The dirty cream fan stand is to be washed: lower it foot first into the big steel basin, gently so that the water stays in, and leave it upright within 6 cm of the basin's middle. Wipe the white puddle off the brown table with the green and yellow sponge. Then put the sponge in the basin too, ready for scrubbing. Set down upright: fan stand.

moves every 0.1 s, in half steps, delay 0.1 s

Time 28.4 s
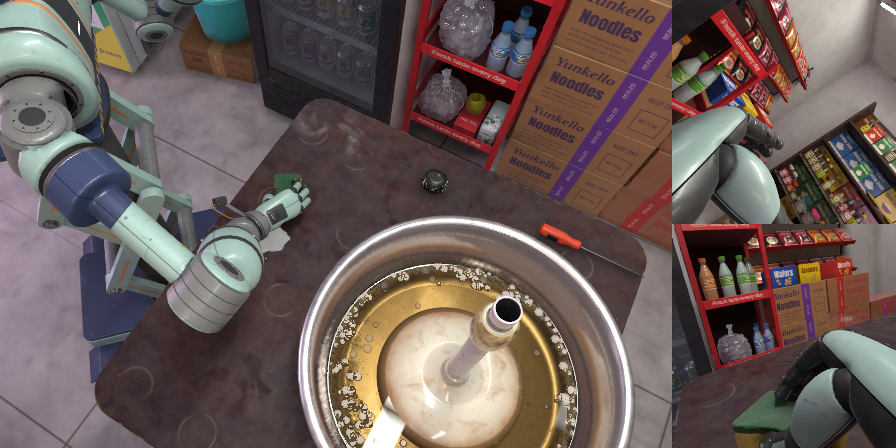C563 R468771408497564577593474526035t516519625i521567625m504572627r487573622e447688311 L485673482560495420421504439096t515512623i521394624m504394625r487393622e385743515

R417500428501482502500e420502429
R420502429501482502500e423498441
R431508439500482500500e443496460
R445516451500484500500e468502482
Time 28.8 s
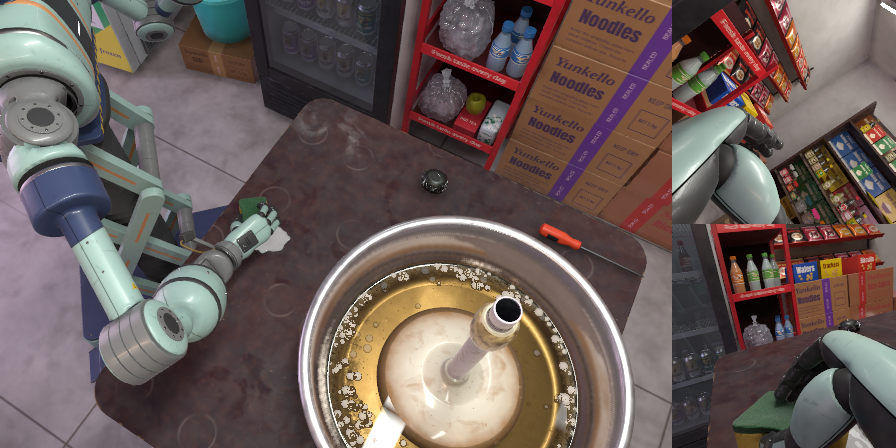C563 R451772393487565575589474538035t516519625i521568625m504572627r487573622e429686296 L485673482560495420421504439096t515512623i521394624m504394625r487393622e385743515

R462526469502490501500e491514498
R479534483e507526510
R488538493500498500500e513532515
R493534498e511532516
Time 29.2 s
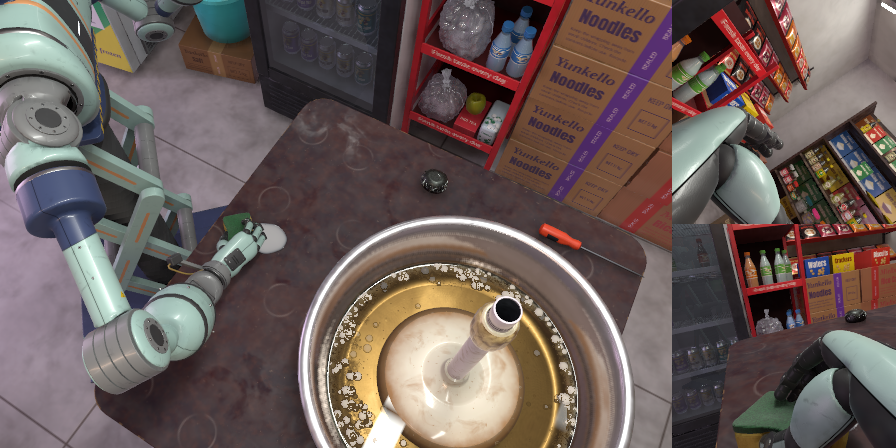C563 R445779389483564575587474542035t516519625i521568625m504572627r487573622e427690296 L485673482560495421421504439096t515512623i521394624m504394625r487393622e385743515

R496522499e510524514
R496512499
hold
Rr500499499
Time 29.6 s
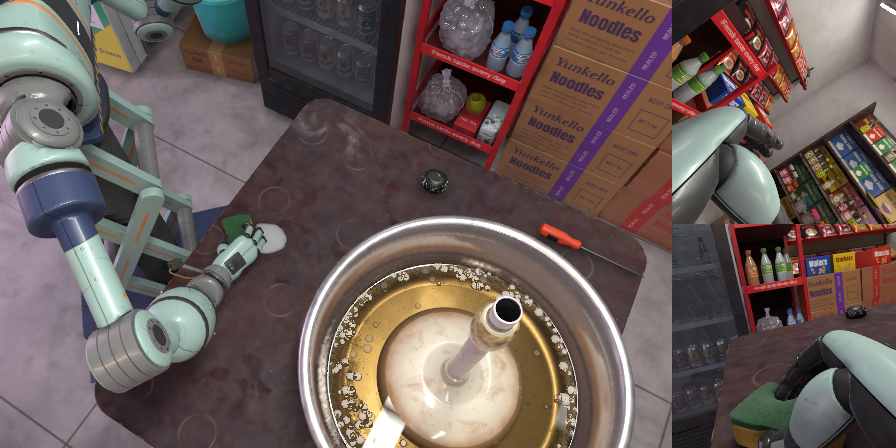C563 R445781388484564575587473542035t518520625i521568625m504573627r487574622e426692296 L484673482560495421421504439096t515512623i521394624m504394625r487393622e385742515

hold
R510504506
R526502511r501500500
R540502516
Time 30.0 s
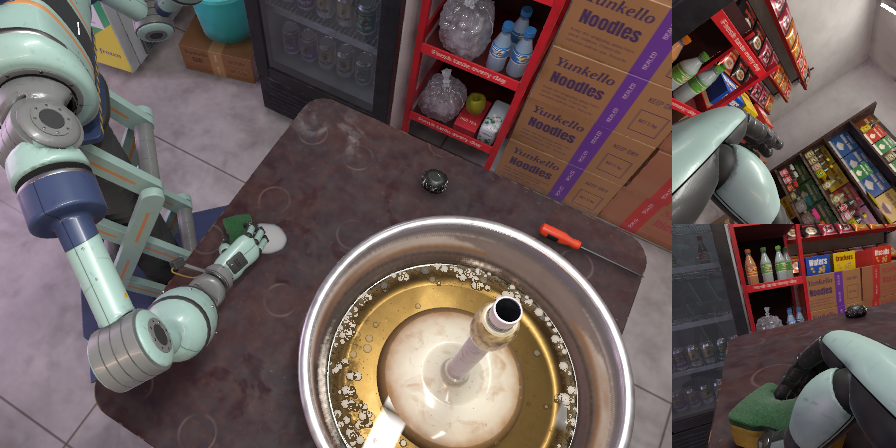C563 R448781389483564575587474542035t518519625i521568625m504572627r488574621e427692297 L484673482560495421421504439096t515512623i521394624m504394625r487393622e385743515

R551502519r500501500
R553502518
R553502518
R553502518
